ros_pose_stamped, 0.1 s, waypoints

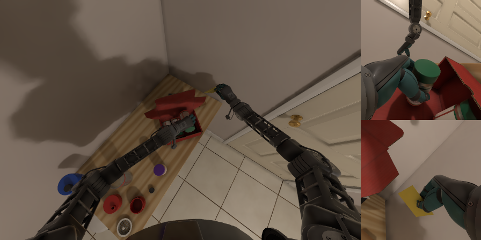R 676 -275 1026, 75 30 -60, 48 39 79, 0, tips 15 42 123, 20 54 125, 4 52 124, -13 48 120. L 491 -69 969, 53 -14 -83, -26 91 -32, 55, tips 15 -10 125, 21 -79 125, 4 -81 126, -13 -78 122. Base. Camera 217 -4 1682, 38 -3 -93, -7 -100 0
right_pose: {position: {x: 0.6755, y: -0.2745, z: 1.0264}, orientation: {x: 0.432, y: 0.782, z: 0.347, w: 0.286}}
right_gripper: {position: 0.0000}
right_thumb: {thumb_x: 0.0153, thumb_y: 0.0425, thumb_z: 0.1231}
right_index: {index_x: 0.0200, index_y: 0.0539, index_z: 0.1247}
right_middle: {middle_x: 0.0042, middle_y: 0.0518, middle_z: 0.1244}
right_ring: {ring_x: -0.0126, ring_y: 0.0482, ring_z: 0.1202}
left_pose: {position: {x: 0.4909, y: -0.0693, z: 0.9686}, orientation: {x: -0.171, y: 0.942, z: -0.121, w: 0.261}}
left_gripper: {position: 0.0547}
left_thumb: {thumb_x: 0.0153, thumb_y: -0.0101, thumb_z: 0.1245}
left_index: {index_x: 0.0207, index_y: -0.0789, index_z: 0.1252}
left_middle: {middle_x: 0.0037, middle_y: -0.0807, middle_z: 0.1256}
left_ring: {ring_x: -0.0127, ring_y: -0.0784, ring_z: 0.1218}
base: {forward: 0.0000, left: 0.0000, turn_left: 0.000}

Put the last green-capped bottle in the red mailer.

right_pose: {position: {x: 0.6754, y: -0.2745, z: 1.0260}, orientation: {x: 0.429, y: 0.784, z: 0.348, w: 0.284}}
right_thumb: {thumb_x: 0.0153, thumb_y: 0.0555, thumb_z: 0.1181}
right_index: {index_x: 0.0199, index_y: 0.0402, index_z: 0.1179}
right_middle: {middle_x: 0.0044, middle_y: 0.0497, middle_z: 0.1234}
right_ring: {ring_x: -0.0120, ring_y: 0.0458, ring_z: 0.1188}
left_pose: {position: {x: 0.4984, y: -0.0893, z: 0.9552}, orientation: {x: -0.172, y: 0.932, z: -0.115, w: 0.297}}
left_gripper: {position: 0.0405}
left_thumb: {thumb_x: 0.0153, thumb_y: -0.0303, thumb_z: 0.1225}
left_index: {index_x: 0.0207, index_y: -0.0699, index_z: 0.1242}
left_middle: {middle_x: 0.0038, middle_y: -0.0724, middle_z: 0.1243}
left_ring: {ring_x: -0.0124, ring_y: -0.0758, ring_z: 0.1216}
base: {forward: 0.0002, left: 0.0003, turn_left: 0.000}
